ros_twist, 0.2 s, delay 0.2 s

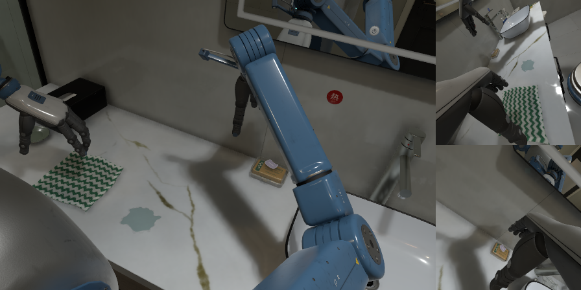R 816 -59 299, 0 0 -100, 100 0 0, 136, tips 21 -15 175, 30 148 177, 6 149 178, -18 150 173, -40 147 146. L 541 428 156, -1 0 -100, -53 85 1, 136, tips 21 15 175, 30 -148 177, 6 -149 178, -18 -150 173, -40 -147 146. Camera 52 -279 811, 73 29 -62, 43 -90 9

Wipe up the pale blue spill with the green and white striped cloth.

right_twist: {linear: {x: 0.000, y: 0.000, z: 0.000}, angular: {x: 0.00, y: 0.00, z: 0.00}}
right_gripper: {position: 0.136}
right_thumb: {thumb_x: 0.000, thumb_y: 0.000, thumb_z: 0.000}
right_index: {index_x: 0.000, index_y: 0.000, index_z: 0.000}
right_middle: {middle_x: 0.000, middle_y: 0.000, middle_z: 0.000}
right_ring: {ring_x: 0.000, ring_y: 0.000, ring_z: 0.000}
right_little: {little_x: 0.000, little_y: 0.000, little_z: 0.000}
left_twist: {linear: {x: 0.029, y: -0.016, z: -0.035}, angular: {x: -0.02, y: 0.01, z: -0.64}}
left_gripper: {position: 0.136}
left_thumb: {thumb_x: 0.000, thumb_y: 0.000, thumb_z: 0.000}
left_index: {index_x: 0.000, index_y: 0.000, index_z: 0.000}
left_middle: {middle_x: 0.000, middle_y: 0.000, middle_z: 0.000}
left_ring: {ring_x: 0.000, ring_y: 0.000, ring_z: 0.000}
left_little: {little_x: 0.000, little_y: 0.000, little_z: 0.000}
